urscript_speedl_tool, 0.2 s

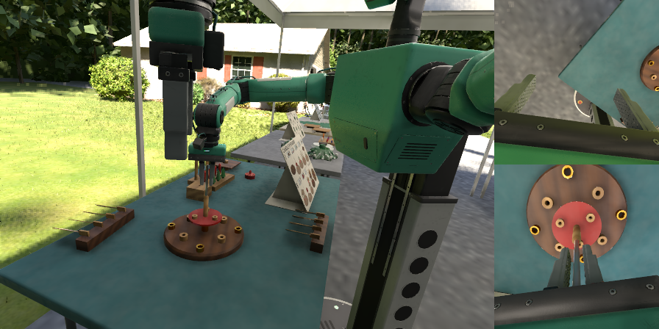R -105 313 787, 0 100 0, -100 0 -3, 18. L -73 66 307, 0 100 0, -16 0 99, 110. Base. Camera 515, 2 30 95, 100 -8 0

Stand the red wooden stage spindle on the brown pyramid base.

speedl(in_tool([0.000, 0.000, 0.000, 0.00, 0.00, 0.00]), a=5) # right
rq_move(194) # right
speedl(in_tool([0.000, 0.000, 0.000, 0.00, 0.00, 0.00]), a=5) # left
rq_move(0) # left
set_base([0.000, 0.000, 0.00])
